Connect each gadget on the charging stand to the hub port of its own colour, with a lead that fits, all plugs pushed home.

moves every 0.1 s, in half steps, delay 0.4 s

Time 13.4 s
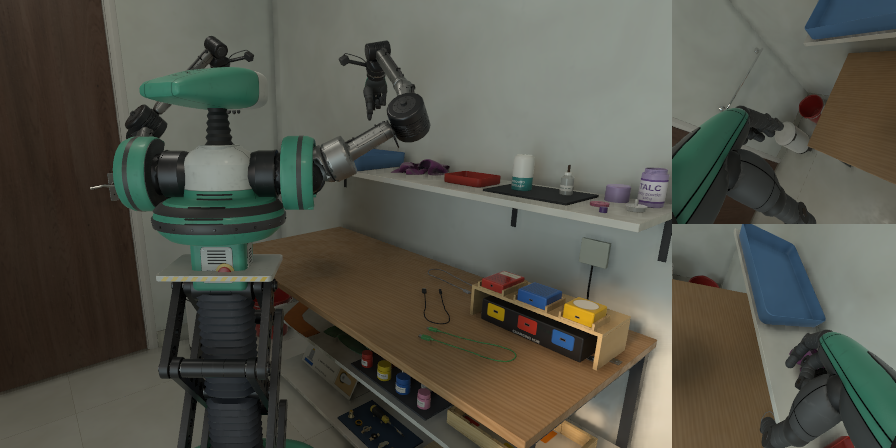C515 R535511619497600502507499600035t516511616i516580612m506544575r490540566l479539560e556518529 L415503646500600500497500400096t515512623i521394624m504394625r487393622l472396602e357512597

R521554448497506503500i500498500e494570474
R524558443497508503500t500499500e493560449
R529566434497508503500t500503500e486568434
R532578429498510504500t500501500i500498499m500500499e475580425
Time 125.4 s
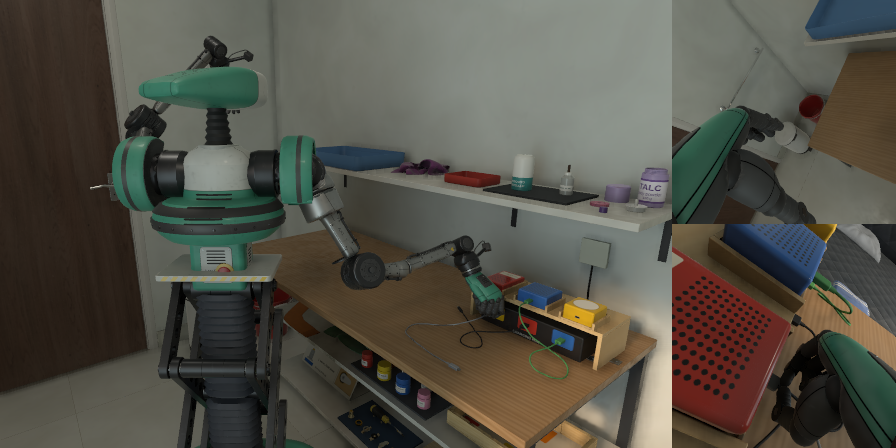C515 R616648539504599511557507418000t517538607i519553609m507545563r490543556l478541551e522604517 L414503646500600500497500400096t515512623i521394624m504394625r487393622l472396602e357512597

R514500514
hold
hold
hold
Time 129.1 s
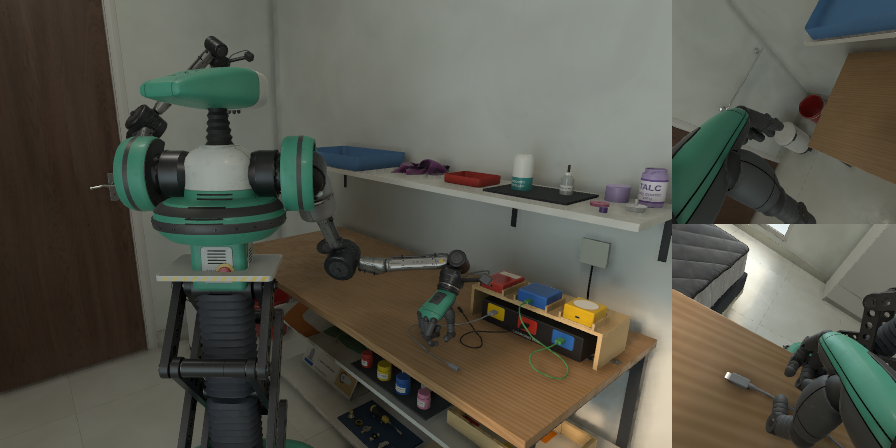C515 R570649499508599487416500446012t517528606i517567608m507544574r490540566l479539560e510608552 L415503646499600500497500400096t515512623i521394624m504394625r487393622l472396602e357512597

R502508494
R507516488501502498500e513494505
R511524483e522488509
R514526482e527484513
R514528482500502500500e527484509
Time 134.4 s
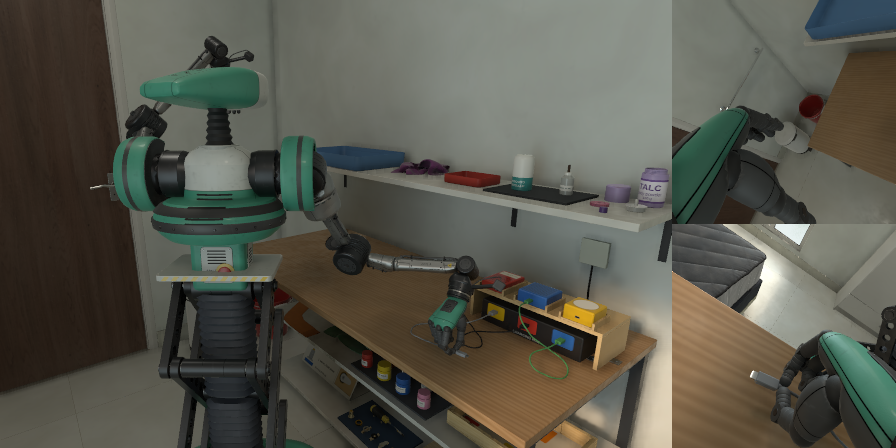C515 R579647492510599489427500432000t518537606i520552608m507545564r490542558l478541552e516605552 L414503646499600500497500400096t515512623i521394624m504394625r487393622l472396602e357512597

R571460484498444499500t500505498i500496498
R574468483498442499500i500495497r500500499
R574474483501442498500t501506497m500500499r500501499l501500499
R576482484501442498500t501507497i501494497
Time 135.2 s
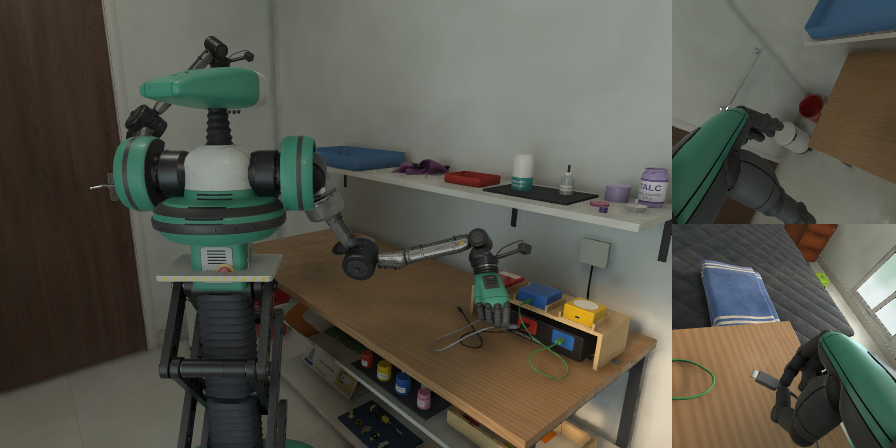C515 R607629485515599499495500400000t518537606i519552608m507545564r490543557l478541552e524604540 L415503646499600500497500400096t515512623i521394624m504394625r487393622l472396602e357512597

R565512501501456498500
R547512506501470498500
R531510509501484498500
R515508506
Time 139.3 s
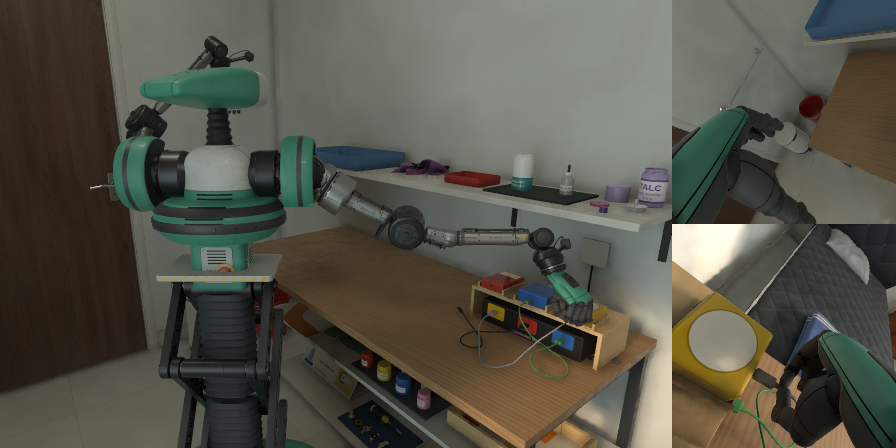C515 R647630493494600506559508420000t517537606i519552608m506544567r490542560l478541554e551576523 L415503646499600500497500400096t515512623i521394624m504394625r487393622l472396602e357512597

R503498503
hold
hold
hold
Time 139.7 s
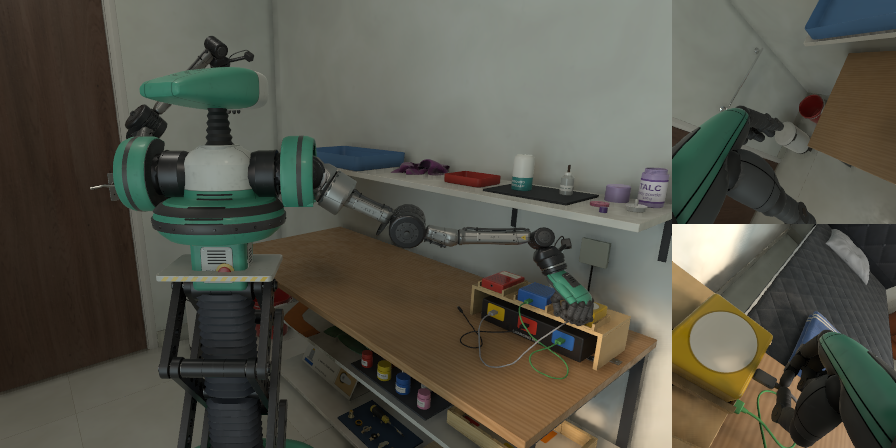C515 R648630494494600506559508420000t516537606i519552608m506544567r490542560l478541554e551575523 L414503646499600500497500400096t515512623i521394624m504394625r487393622l472396602e357512597

Rt502504498i501496498
Rm500500499r500500499
Rt502505498i501495497l500500499
Rm500500498r499500498l500500498
Rm500500498r499501498
Rr500501498
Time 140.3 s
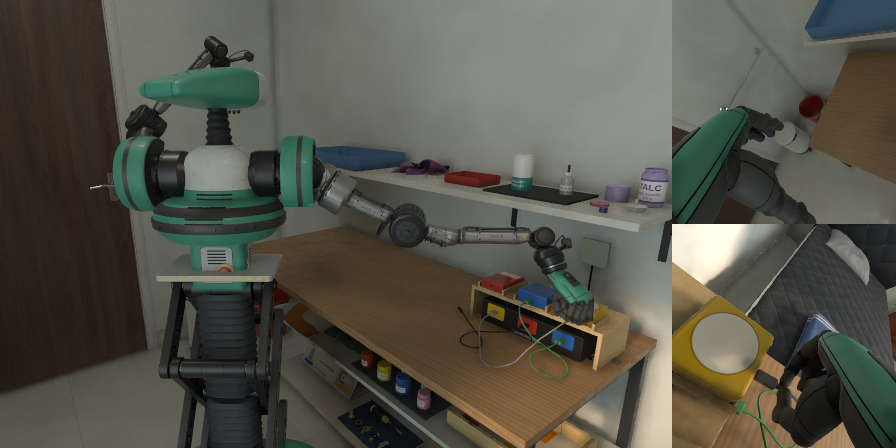C515 R648630494494600506559508420000t517537606i519552608m506544567r490542560l478541554e551575523 L414503646499600500497500400096t515512623i521394624m504394625r487393622l472396602e357512597

R498500499m500501498l500501499
R496500498t501504498i501496498m500500499
R494500498i501497498m500500501r500499501l501500501
R493498495m500499503r500499502l501499502
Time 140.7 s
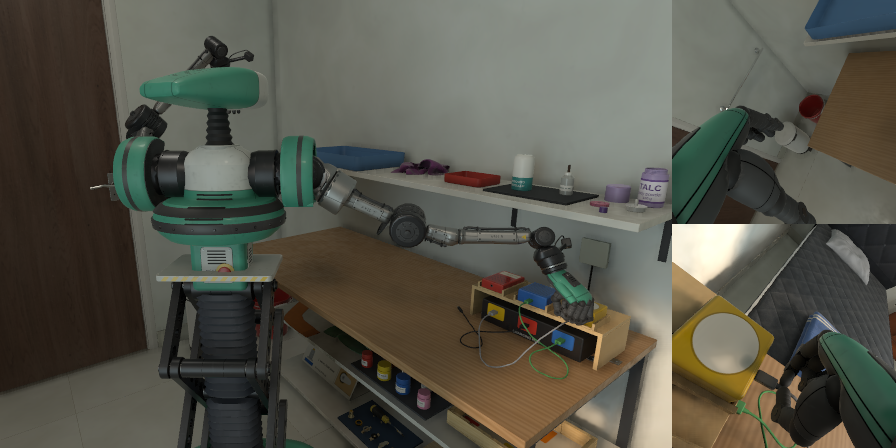C515 R648630494494600506559508420000t517537607i519552608m506544565r490543558l478541552e551575523 L414503646499600500497500400096t515512623i521394624m504394625r487393622l472396602e357512597

R492498494t500503499
R492500494m500500502r500500502
R493500495
hold
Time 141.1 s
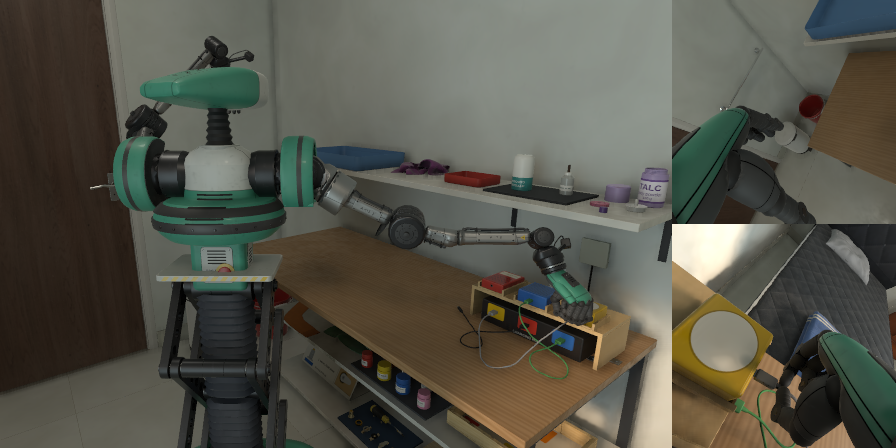C515 R647630493494600506559508420000t518537607i519552608m506544565r490542558l479541553e550576524 L415503646499600500497500400096t515512623i521394624m504394625r487393622l472396602e357512597

hold
hold
R500500500503502497500
R500500500505504493500
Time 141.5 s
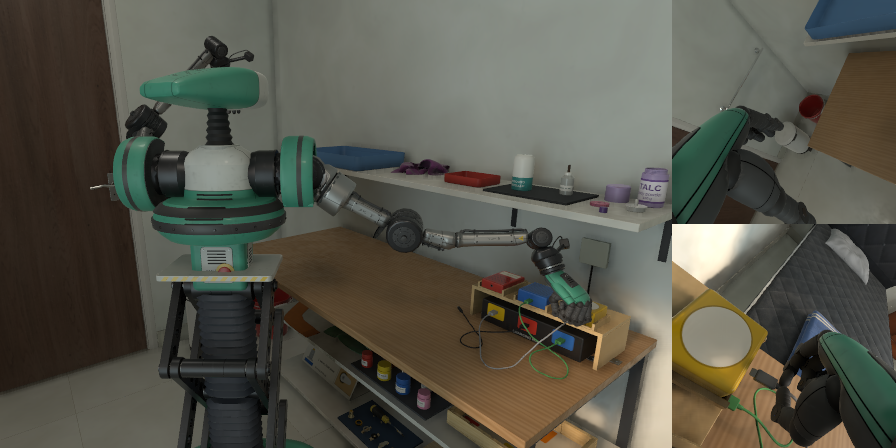C515 R646630492494600506559508420000t517537607i520552608m506544567r490542560l479541554e549578524 L415503646499600500497500400096t515512623i521394624m504394625r487393622l472396602e357512597

R501502503506506492500
R501500503506506492500
R501500503505504493500m500500501l500500501
R502500501504502495500t500502499i500498499
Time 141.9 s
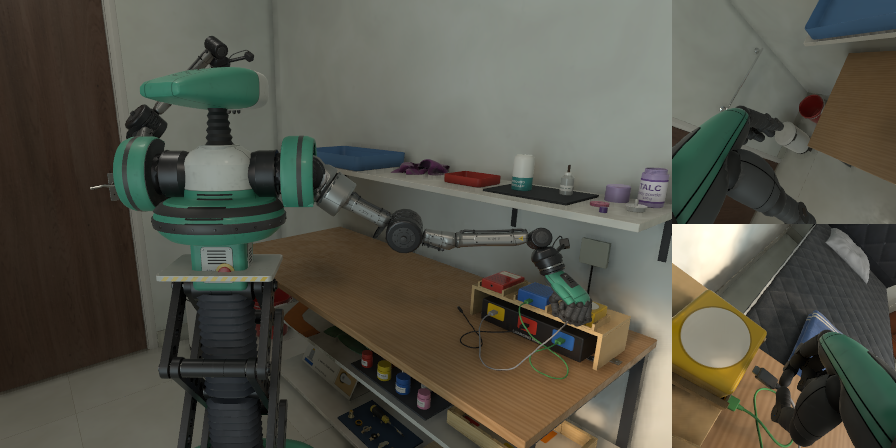C515 R646630492496600508558508419000t517537607i520552608m506544567r490542560l479541554e549579524 L415503646499600500497500400096t515512623i521394624m504394625r487393622l472396602e357512597

Rt500503499i500497499m500499500
Rt500503498m500500499r500500499l500500499
Rt501504498i501497498m500500498r500500498
R496500498
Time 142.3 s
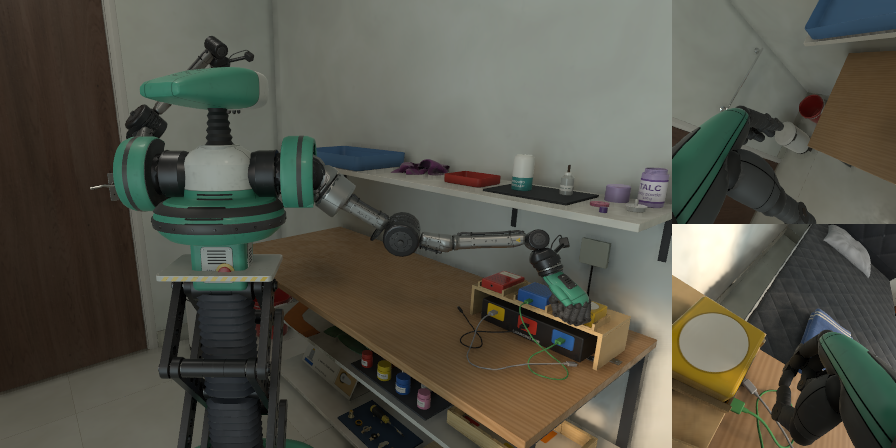C515 R647631493501599511556508418000t517539606i520551607m506544568r490542560l478541555e548581525 L415503646499600500497500400096t515512623i521394624m504394625r487393622l472396602e357512597

R483500495t500499500i499503500m500500501r500499501l501500501
R468502489500504500500t500492501i498512501m500500506r500500503l500500503
R452504485499510497500t500489500i498515501m500499507r500500504l500500504
R443510481498516495500t500490500i498512500m500500505r500500503
R440516484498520495500t500495500i499506500
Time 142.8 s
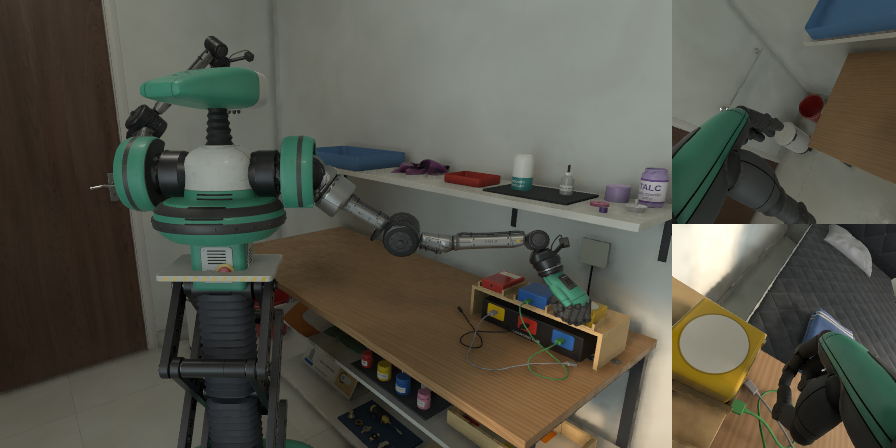C515 R646631493502599511556508418000t517539606i520550607m506544566r490542559l478541554e547583525 L415503646499600500497500400096t515512623i521394624m504394625r487393622l472396602e357512597

R443520487498524495500m500500501r500500502l500500501
R447524491498526495500
R453530494498528495500l500499501
R458534496496528494500r500499501
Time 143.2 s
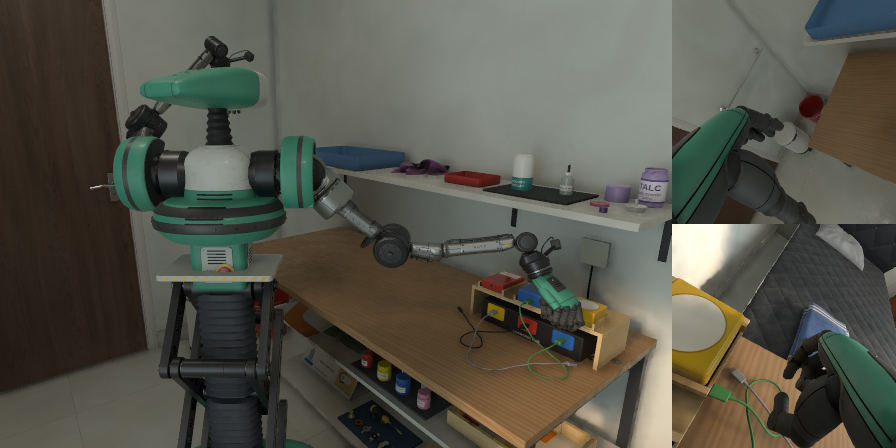C515 R635632489506599510548506412012t517528606i517566608m506543573r490541563l478540558e538593528 L415503646499600500497500400096t515512623i521394624m504394625r487393622l472396602e357512597

R460540497496528494500l501499501
R461548499498524495500r500499501
R466556499498520495500
R474564500499514497500
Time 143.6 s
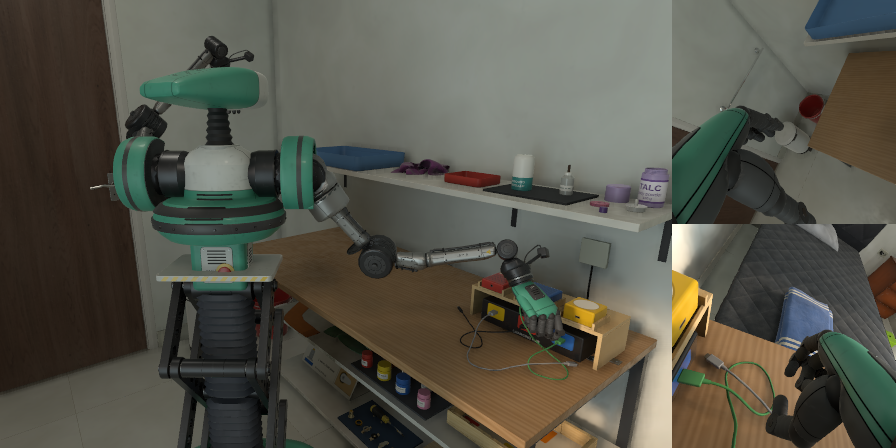C515 R627637487511599507533503406012t517528606i517567608m506543574r490541565l478540559e530600531 L415503646499600500497500400096t515512623i521394624m504394625r487393622l472396602e357512597

R482562501
R491546501
R496530498
R498520499
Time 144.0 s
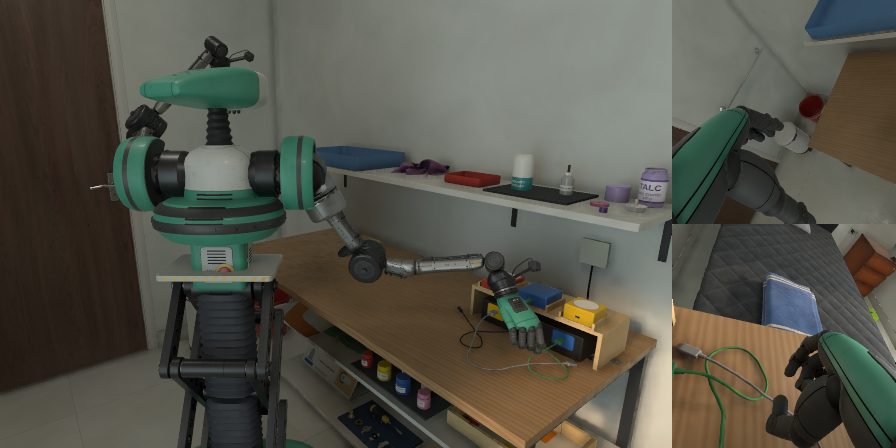C515 R620647487516599503518500402012t517528606i517567608m506543574r490540566l479539560e524604534 L414503646499600500497500400096t515512623i521394624m504394625r487393622l472396602e357512597

R498514499
R500510500
hold
hold
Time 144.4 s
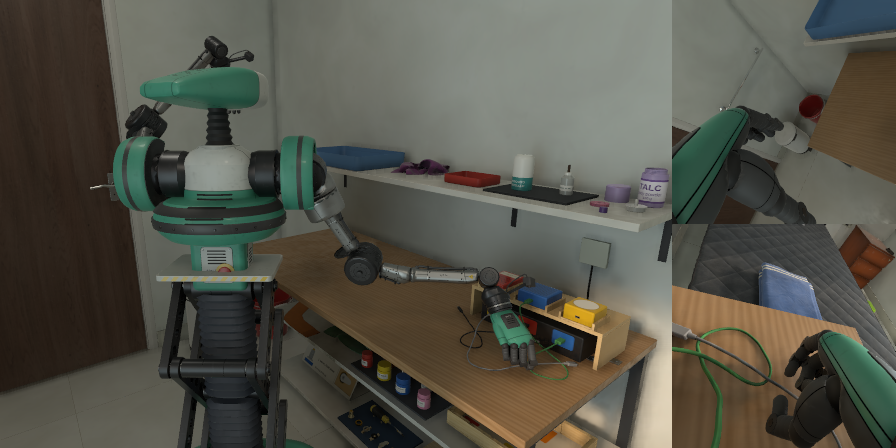C515 R618656487515599502516500401012t517528606i517567608m506543574r490540566l479539560e523605533 L415503646499600500497500400096t515512623i521394624m504394625r487393622l472396602e357512597

R500500500
hold
hold
R500498500498500499500t500501500i500499500
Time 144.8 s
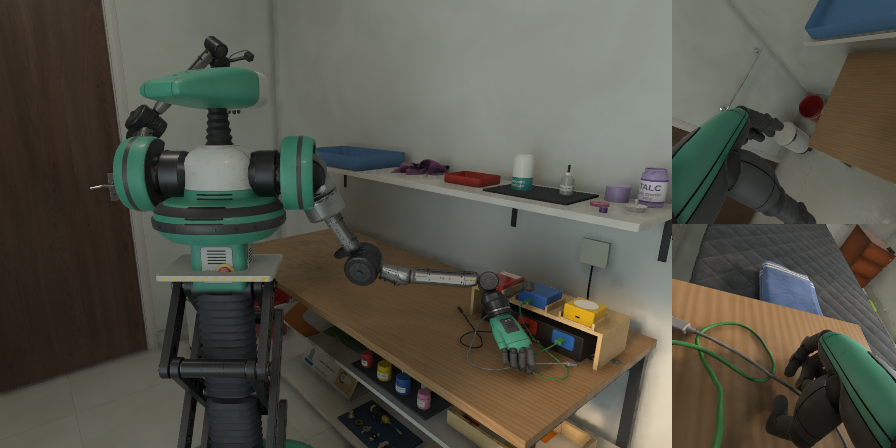C515 R618658487515599503516500401012t517528606i517567608m506543574r490540566l479539560e523605533 L415503646499600500497500400096t515512623i521394624m504394625r487393622l472396602e357512597

Rt500505500i501495500
hold
Ri500495500
Ri500495500
Rt500501500i500495500
Rt500502500i501495500
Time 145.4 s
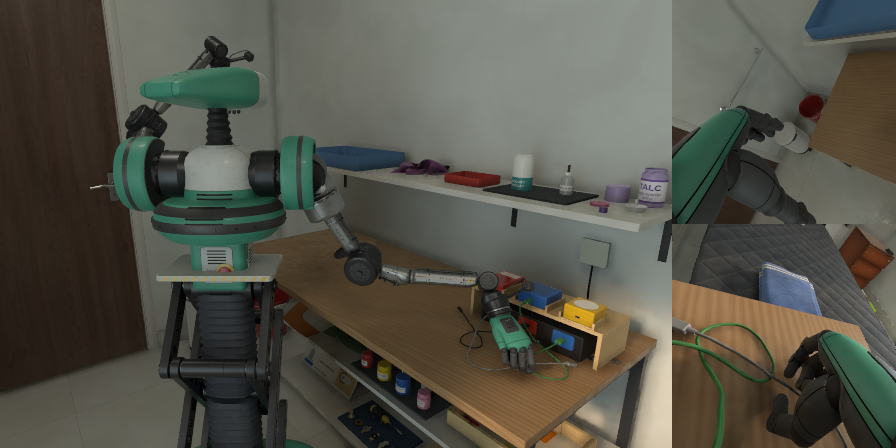C515 R618658487516599502516499401007t517531606i518563608m506543574r490540566l479539560e523605533 L415503646499600500497500400096t515512623i521394624m504394625r487393622l472396602e357512597

Rt500503500i501495500
Rt500504500i501495500
Ri500495500
Rt500503500i500495499
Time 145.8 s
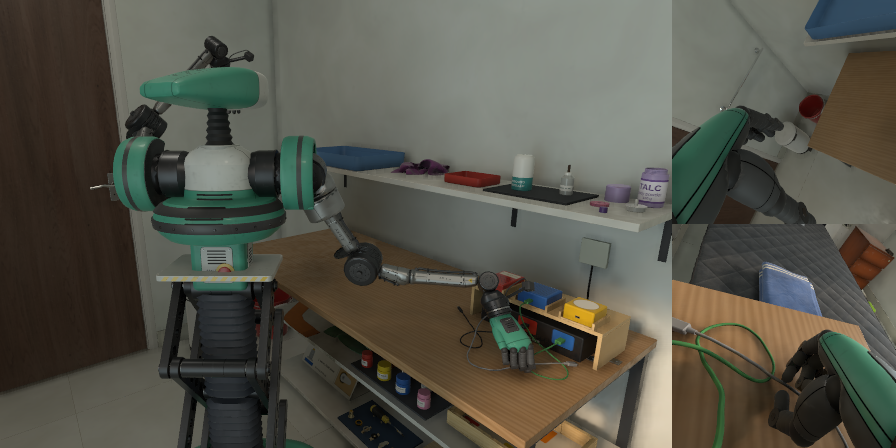C515 R618658487516599502516499401001t517533606i518557608m506543574r490540566l479539560e523605533 L415503646499600500497500400096t515512623i521394624m504394625r487393622l472396602e357512597

Rt500503499i501495498
Rt500505499
R500496500
R500492500t500503498i500497498
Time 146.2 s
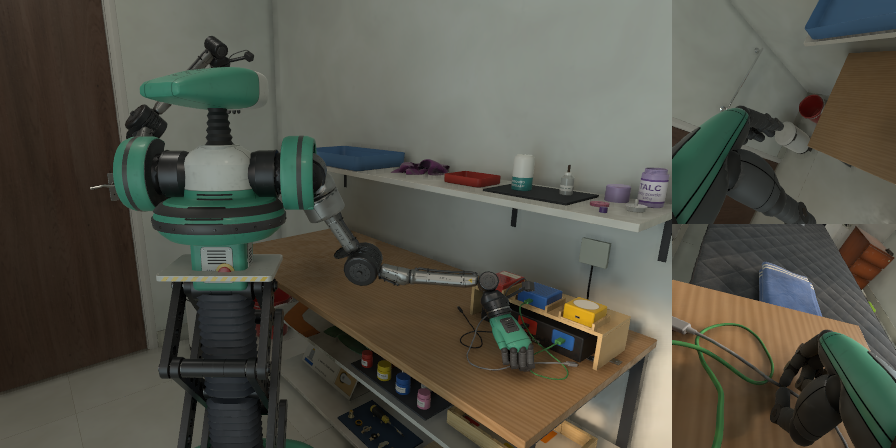C515 R618658487516599502516499401000t517537607i519552609m507543574r490540566l479539560e523605533 L415503646499600500497500400096t515512623i521394624m504394625r487393622l472396602e357512597

R500486500t501505497i501494496m500500498r500500498l500500498
R501478498t501507496i501492495m500500497r500500497
R503464497500502500500m500500497l501500497
R504452495500504500500m500500497r500500497
R505442493500506500500m500500497r500500497l501501498
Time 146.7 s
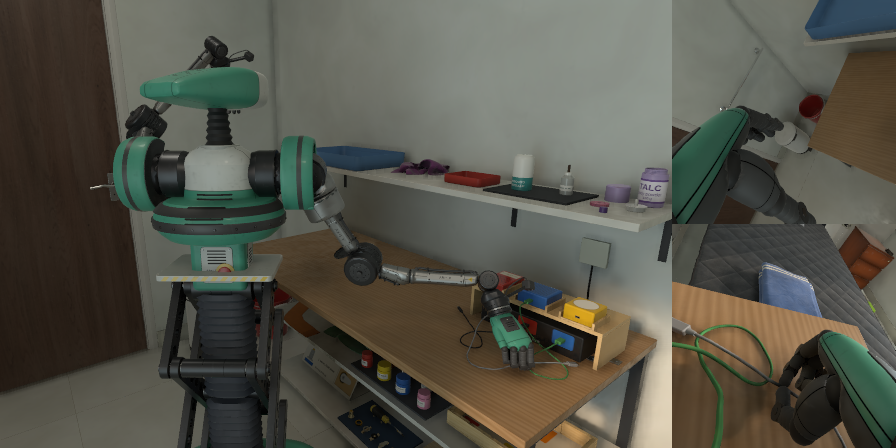C515 R618656487516599502516499401000t518537607i520551608m507543573r490540565l479539558e523605533 L415503646499600500497500400096t515512623i521394624m504394625r487393622l472396602e357512597

R503438488500508500500i498494496m500500497r500500497l500500498
R502434486500512500500m500500497r500500497l500500498
R499438482500514500500m500500497l500500498
R495442481500516500500m500500497r499501497l500501498
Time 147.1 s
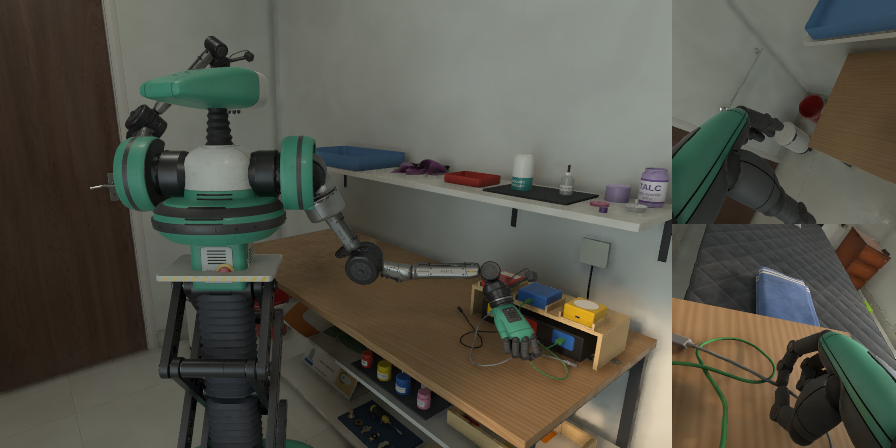C515 R619648486516599501514499401000t519537607i523550608m507543569r491540562l479539556e525604534 L415503646499600500497500400096t515512623i521394624m504394625r487393622l472396602e357512597

R492446477499518502500l500501498
R487450475499520502500m500501498
R482456471502520501500r500501499l500501499
R473464465502518501500m500501499l500501499
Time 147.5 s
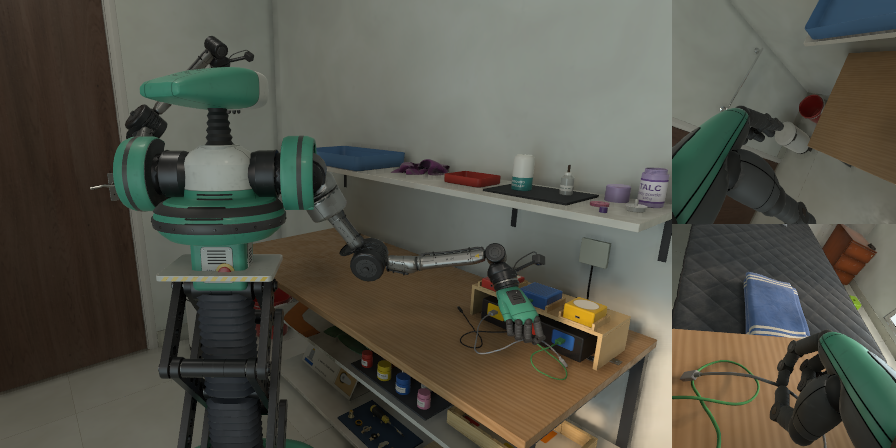C515 R619636483516599500505499400000t519537607i522550608m507543565r490540558l479540553e528601534 L415503646499600500497500400096t515512623i521394624m504394625r487393622l472396602e357512597

R468470461500514500500m500501499r500502499
R467484465
R470494473
R479500483
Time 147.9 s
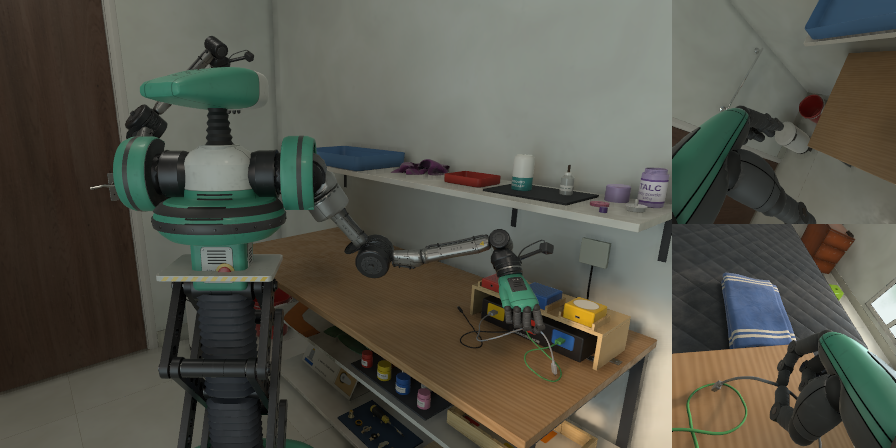C515 R615627477516599499492500400000t519537607i522550608m507544563r490541557l478541551e531599534 L415503646499600500497500400096t515512623i521394624m504394625r487393622l472396602e357512597

R487500490
hold
hold
hold
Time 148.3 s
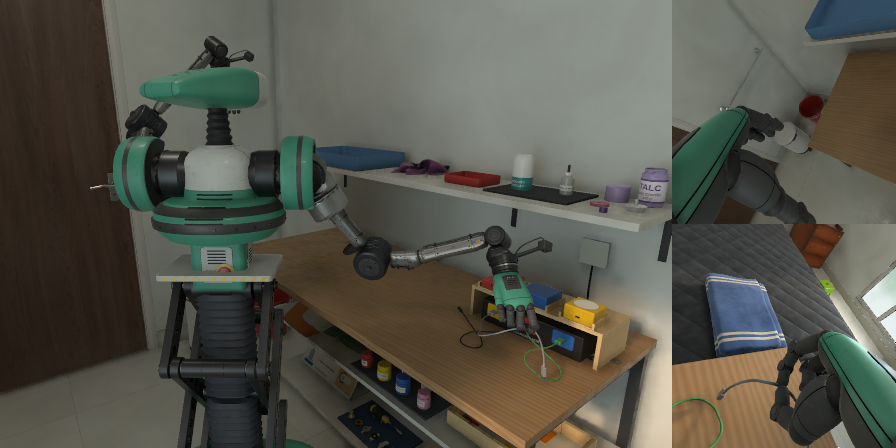C515 R609625471516599498488500401000t519537607i522550608m507545563r490543556l478542551e529601533 L414503646499600500497500400096t515512623i521394624m504394625r487393622l472396602e357512597

hold
hold
hold
hold
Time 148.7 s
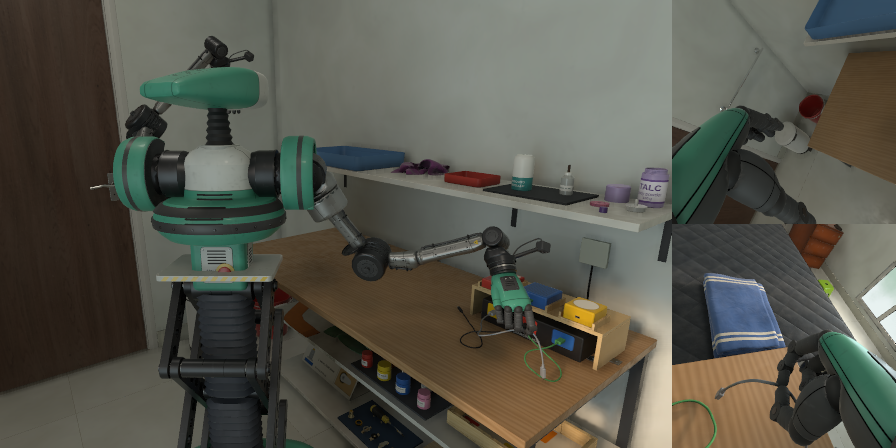C515 R608625471515599498488500401000t519537607i522550608m507545563r490543556l478542551e529601533 L415503646499600500497500400096t515512623i521394624m504394625r487393622l472396602e357512597

hold
hold
hold
hold
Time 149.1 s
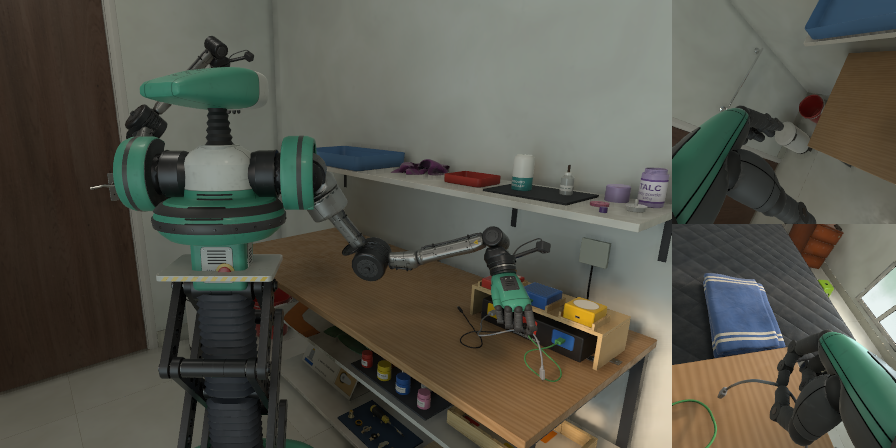C515 R608625471515599498488499401000t519537607i522550608m507545563r490543556l478542551e529601533 L415503646499600500497500400096t515512623i521394624m504394625r487393622l472396602e357512597

hold
hold
hold
R496506498
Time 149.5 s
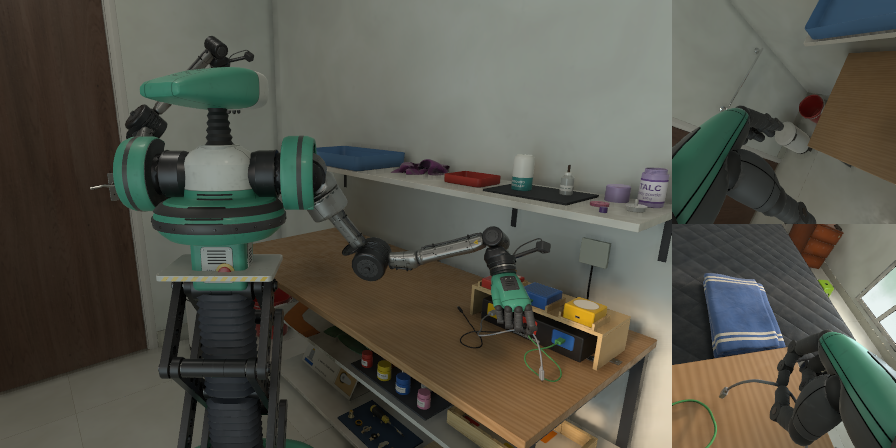C515 R608625471515599498488499401000t519537607i522550608m507545563r490543556l478542551e529601533 L415503646499600500497500400096t515512623i521394624m504394625r487393622l472396602e357512597

R492514499
R486524498
R480530501
R472538499500498500500
R468544500500496500500
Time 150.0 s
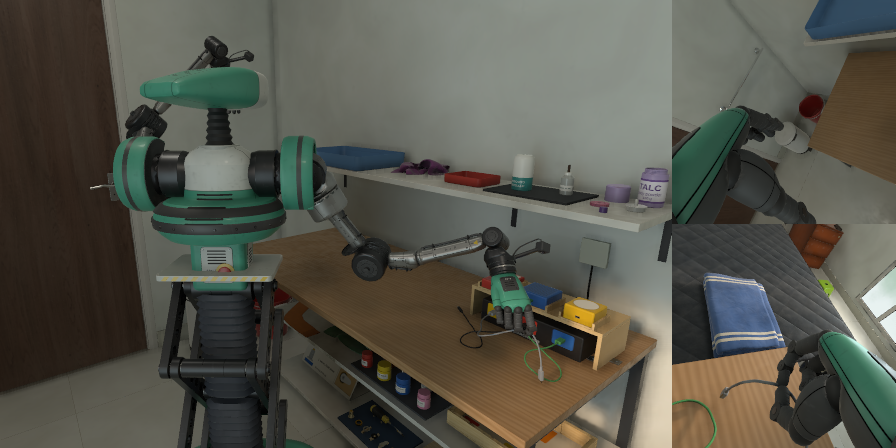C515 R608626471515599498488499401000t519537607i522550608m507545563r490543556l478542551e528602533 L415503646499600500497500400096t515512623i521394624m504394625r487393622l472396602e357512597

R463548500500496500500
R463546500500496500500
R463546500500494500500
R465546501
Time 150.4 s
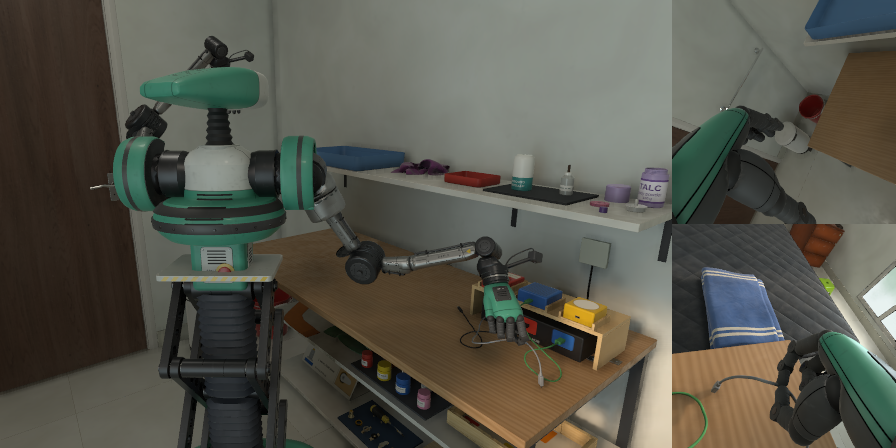C515 R603633471515599498490499401000t519537607i522550608m507545563r490543556l478542551e522605534 L415503646499600500497500400096t515512623i521394624m504394625r487393622l472396602e357512597

R466548499502496501500e459516500
R468550500502496501500
R470552499
R476552501
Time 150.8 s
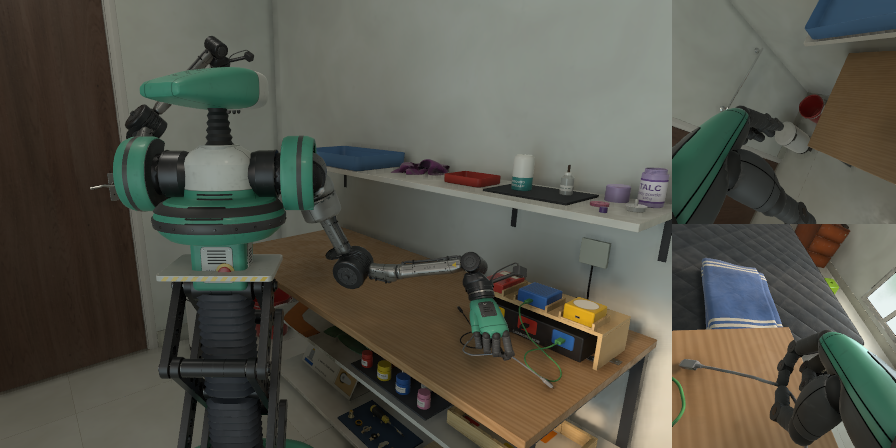C515 R596643471516599498493499400000t519537607i522550608m507545563r490543556l478542551e514609536 L415503646499600500497500400096t515512623i521394624m504394625r487393622l472396602e357512597

R481544499
R487536499
R492526499
R496516500
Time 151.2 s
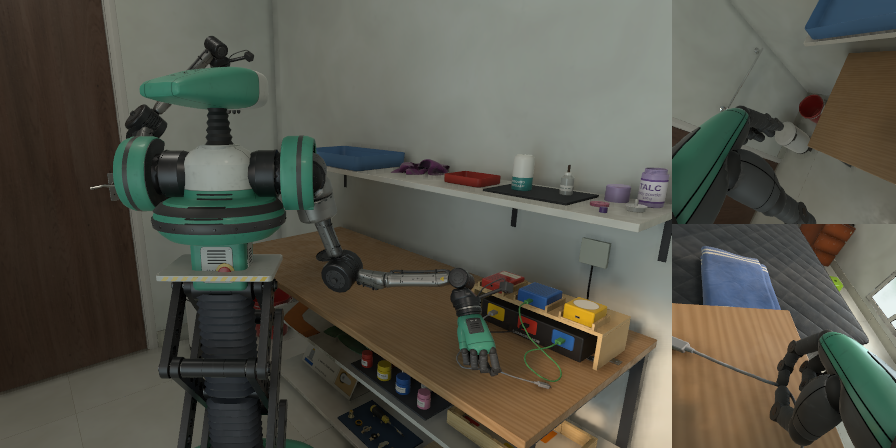C515 R590653471515599499495500400000t519537607i522550608m507545563r490543556l478542551e507611536 L414503646499600500497500400096t515512623i521394624m504394625r487393622l472396602e357512597

R498506499t500504497i498498497m500499503r500499502l500499501
Rt499497499i497506499m500498507r500499503l500499503
Rt499492501i496513500m500499507r500498508l501497506
Rt499491501i497514501m500500506r500499505l501498507
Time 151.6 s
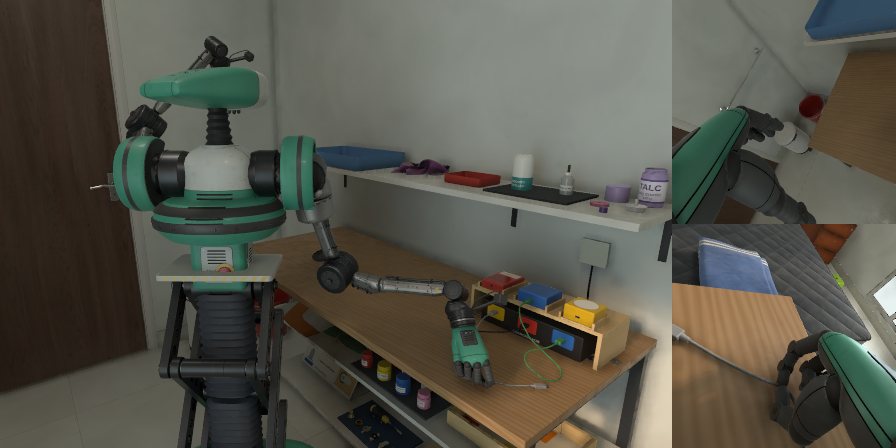C515 R588659471515599499495500400000t519537607i522550608m507545563r490543556l478542551e505612537 L415503646499600500497500400096t515512623i521394624m504394625r487393622l472396602e357512597

Rm500500505
Rt500498499i499503500r500500502
hold
R500498500t500499500i500501500r500500502
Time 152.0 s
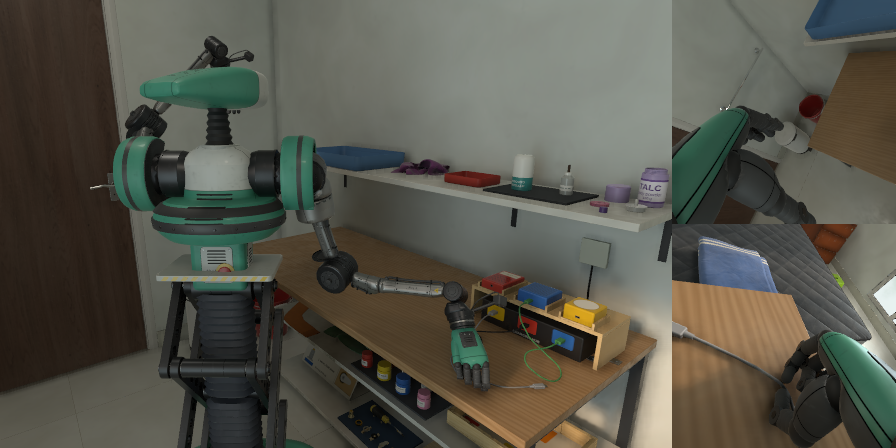C515 R588659471515599499495500400007t517531607i518562608m507543570r490540563l479539557e505612536 L415503646499600500497500400096t515512623i521394624m504394625r487393622l472396602e357512597

R502488501501500498500r500500502
R506476500
R520464499500502496500
R535458499499504493500
R552464500499504491500
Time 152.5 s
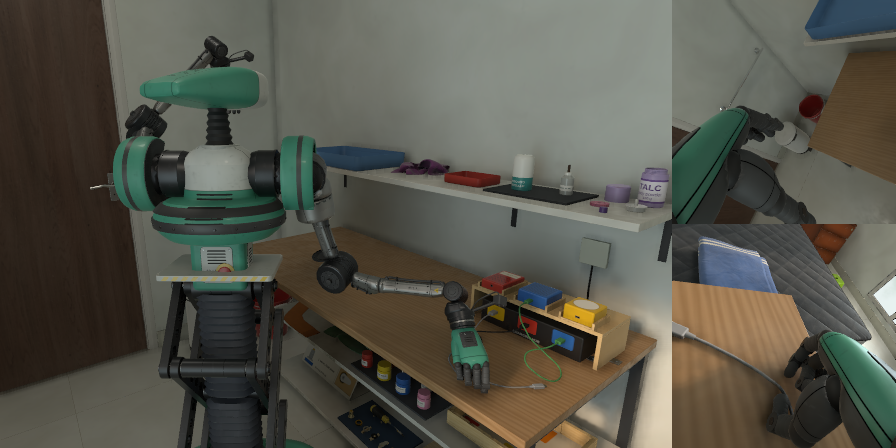C515 R588659471515599499495500400011t517528606i517566608m507543574r490540565l479539559e505612537 L415503646499600500497500400096t515512623i521394624m504394625r487393622l472396602e357512597

R563474500499504491500
R565486501
R558494502
R542500502
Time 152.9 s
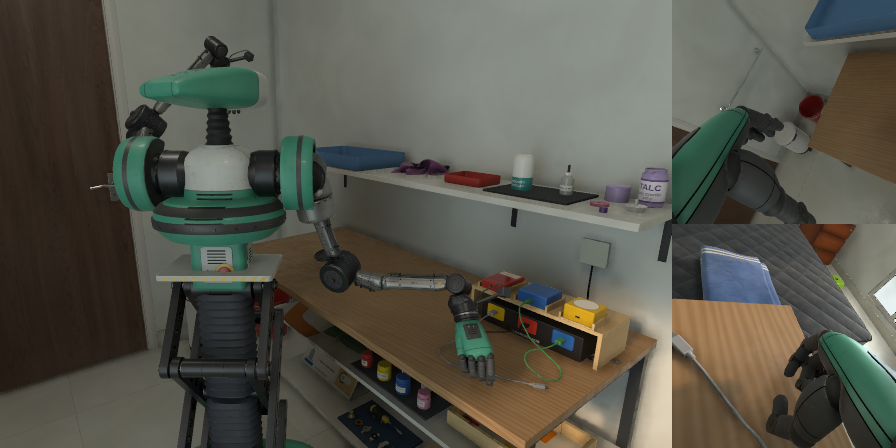C515 R593652471519598498493500400012t517528607i517566608m507543574r490540566l479539559e510610536 L414503646499600500497500400096t515512623i521394624m504394625r487393622l472396602e357512597

R527502503
hold
hold
hold
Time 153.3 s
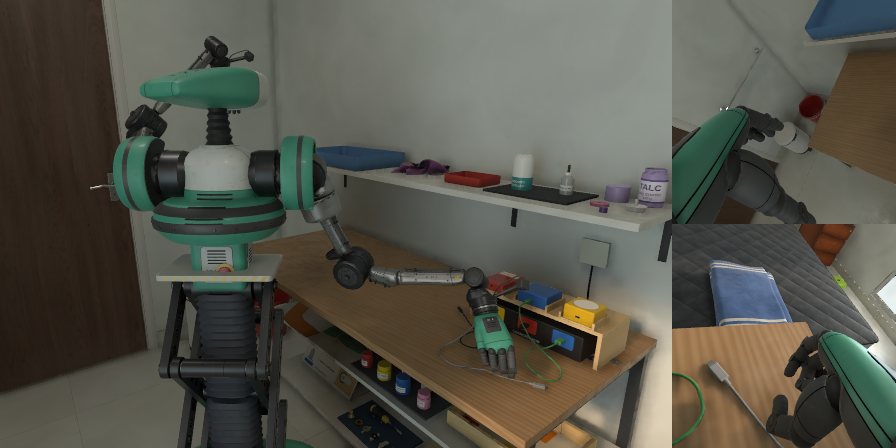C515 R605649471522598498492500400012t517528607i517566608m507543574r490540566l479539559e519607534 L415503646499600500497500400096t515512623i521394624m504394625r487393622l472396602e357512597

hold
R506504500501508498500
R513508501501516498500
R519514501499524497500
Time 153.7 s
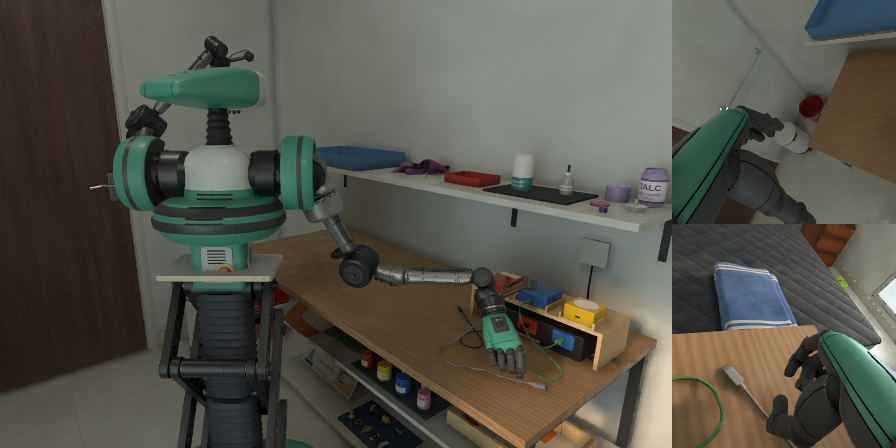C515 R607649471522598498492500400012t517528607i517566608m507543574r490540566l479539559e520606533 L414503646499600500497500400096t515512623i521394624m504394625r487393622l472396602e357512597

R522518500498530499500
R523520501500534500500
R525520502501534498500
R525520502501534498500
R524520499498532499500
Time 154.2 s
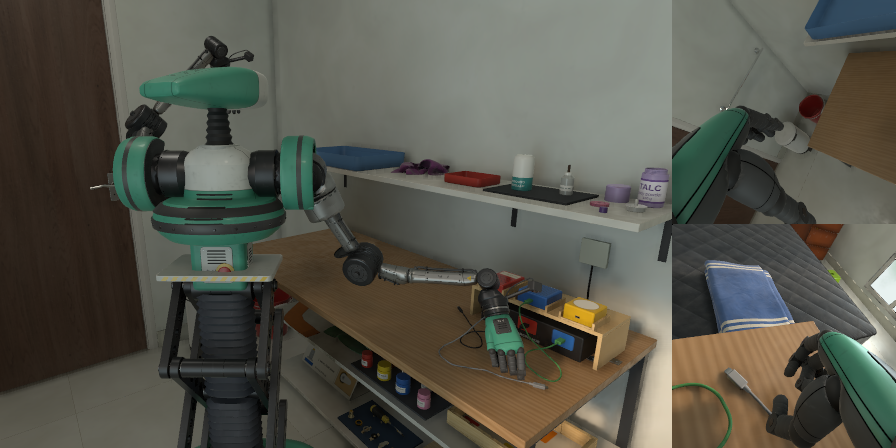C515 R610652471523597495480500402012t517528607i517566608m507543574r490540566l479539559e526603533 L414503646499600500497500400096t515512623i521394624m504394625r487393622l472396602e357512597

R520520499498528499500
R513518501500522500500
R506514500501512498500
R502510501
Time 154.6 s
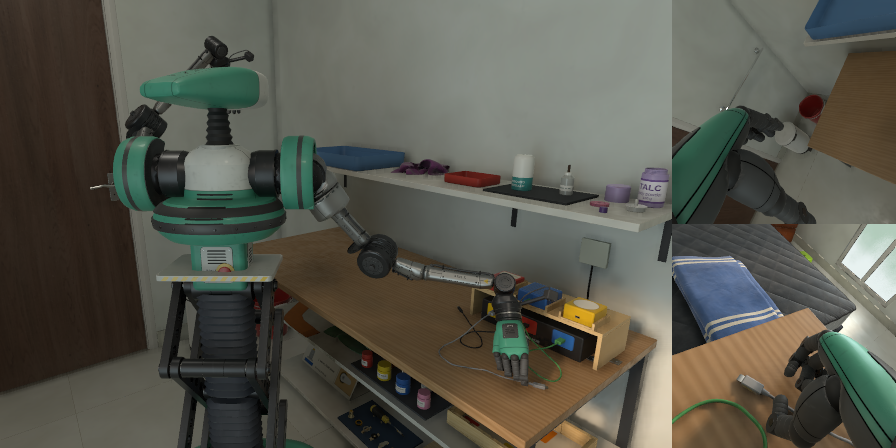C515 R615656472522597490458500409012t517528607i517566608m507543574r490540566l479539559e537594528 L415503646500600500497500400096t515512623i521394624m504394625r487393622l472396602e357512597

R499508502
hold
hold
hold
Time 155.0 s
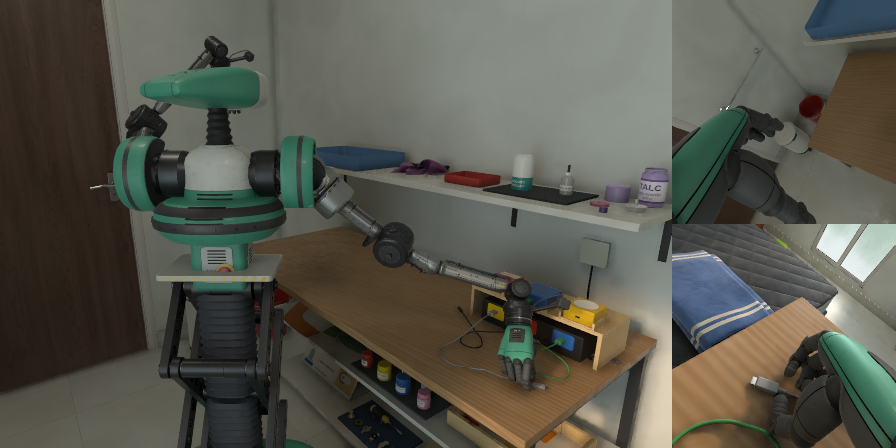C515 R618659472521597486447500415012t517528607i517566608m507543574r490540566l479539559e543588524 L415503646499600500497500400096t515512623i521394624m504394625r487393622l472396602e357512597

hold
R500502500
R500504500
hold
Ri500499500
hold
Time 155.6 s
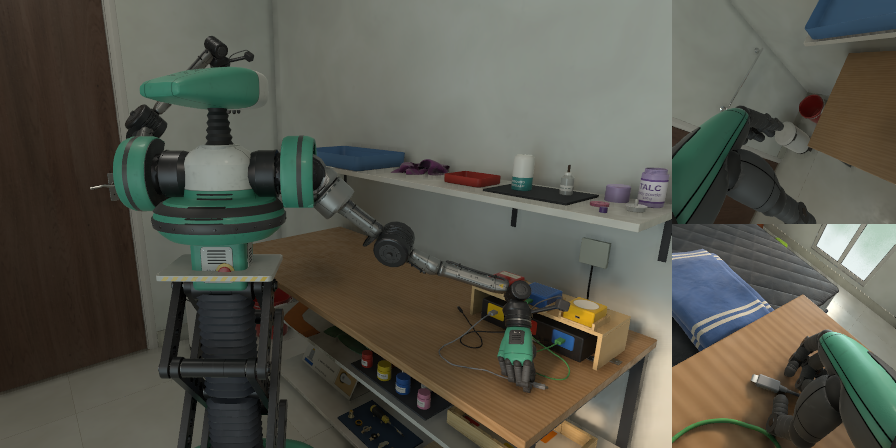C515 R618660472521597487447500415012t517528606i517566608m507543574r490540566l479539559e543587524 L414503646499600500497500400096t515512623i521394624m504394625r487393622l472396602e357512597

hold
Rt500505500i500495500
hold
Ri501495500
Ri500495500
Ri500495500
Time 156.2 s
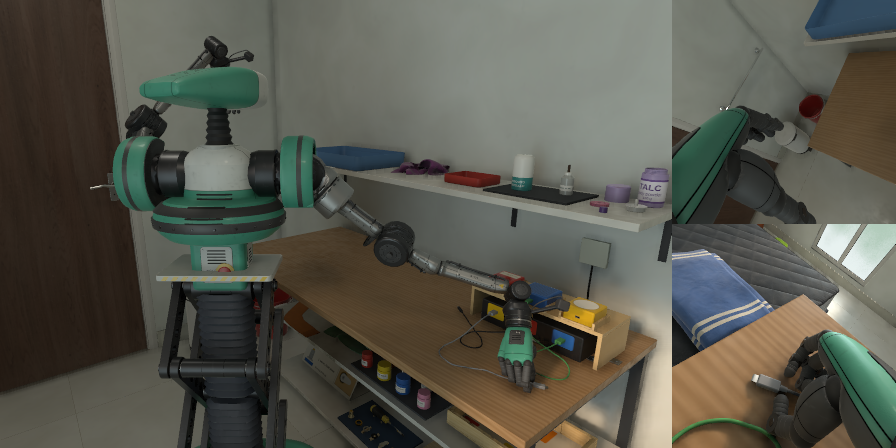C515 R618660472521597487447500415010t517529606i517564608m507543574r490540566l479539559e543587523 L414503646499600500497500400096t515512623i521394624m504394625r487393622l472396602e357512597

Rt500502500i500495500
Rt500503500i500495500
Rt500504500i500495500
Rt501500500i500499499
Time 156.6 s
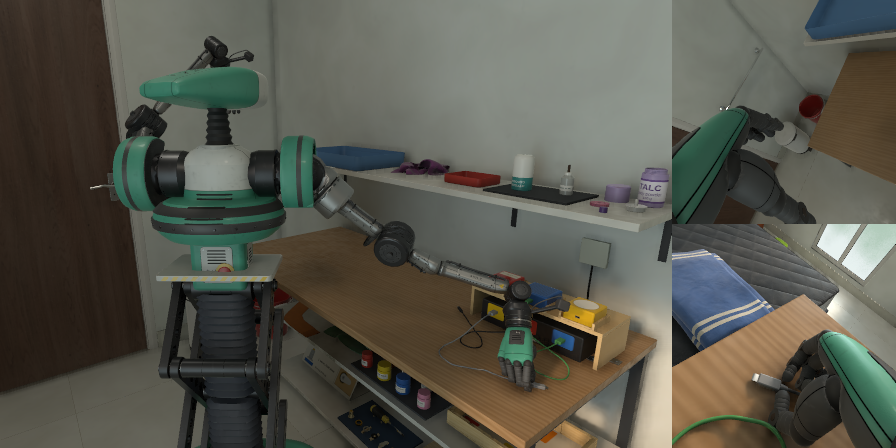C515 R618660472521597487447500415002t517533606i518558608m507543574r490540566l479539559e543587523 L414503646499600500497500400096t515512623i521394624m504394625r487393622l472396602e357512597

R500504500t501502498i501497497m500500499r500500499l500501499
Rt501505497i501494496m500500497r500500497l501500497
Rt500507497i501493497m500500497l501500497
Rt500505498i501495498m500500497r500500497l501500497
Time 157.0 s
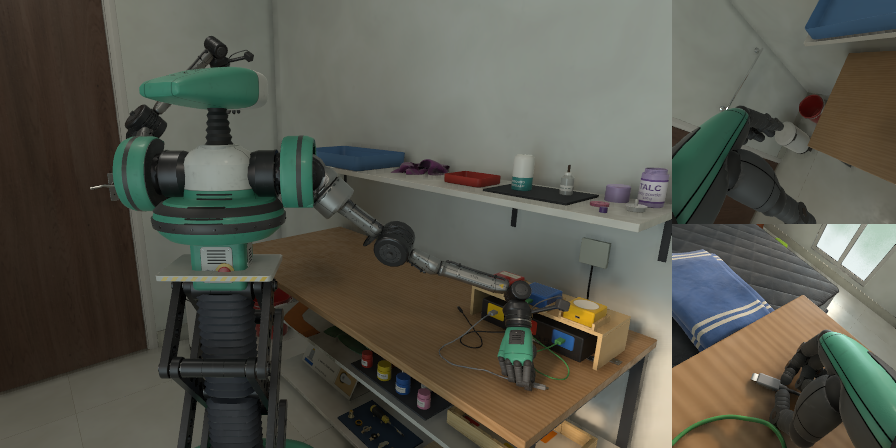C515 R618660472521597486447500415000t517534607i518555609m507543574r490540566l479539559e543587523 L414503646500600500497500400096t515512623i521394624m504394625r487393622l472396602e357512597

Rt500506498i501495498m500500497r500500497l501500497
Rt500507497i501494497m500500497r500500497
Rm500500497r500500497l500500498
Ri501496498m500500497r500500497l500500498
